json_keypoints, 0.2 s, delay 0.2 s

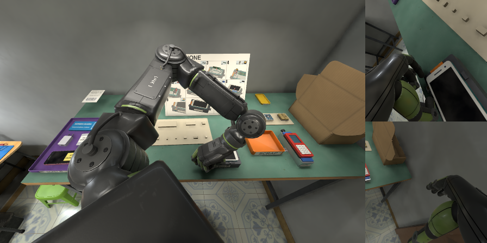R 421 -255 419, 0 0 -100, 100 0 0, 96, tips 15 -12 123, 21 106 124, 4 106 125, -13 107 122, -28 104 102. L 278 172 32, -1 -19 -98, 79 -61 11, 26, tips 17 -18 106, 17 -75 108, 7 -43 73, -10 -42 63, -21 -39 57. Base. Head 52 46. Camera 71 63 482, 43 55 -72, 79 -62 0
{"right": {"points": [421.3, -255.6, 539.0, 363.0, -255.3, 419.2, 479.0, -255.3, 418.9], "thumb": [15.0, -12.0, 123.1], "index": [21.1, 105.6, 124.2], "middle": [3.9, 106.3, 125.3], "ring": [-12.5, 106.7, 121.6], "little": [-28.1, 104.4, 102.2]}, "left": {"points": [279.2, 194.2, 150.1, 295.8, 157.7, 34.7, 259.7, 185.5, 29.8], "thumb": [16.9, -18.3, 106.4], "index": [16.9, -74.8, 107.8], "middle": [6.6, -43.4, 73.5], "ring": [-10.3, -42.1, 62.8], "little": [-21.5, -38.7, 57.3]}, "base": [0.0, 0.0, 0.000], "head": [0.906, 0.803]}

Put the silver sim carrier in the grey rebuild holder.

{"right": {"points": [421.4, -255.7, 539.0, 363.0, -255.3, 419.2, 479.0, -255.3, 418.9]}, "left": {"points": [279.1, 190.1, 152.9, 295.9, 155.2, 37.1, 260.1, 182.9, 32.5], "thumb": [17.1, -18.6, 106.4], "index": [16.8, -74.9, 107.8], "middle": [6.6, -43.8, 73.3], "ring": [-10.2, -41.0, 64.8], "little": [-21.5, -38.8, 59.0]}, "base": [0.0, -0.1, 0.000]}
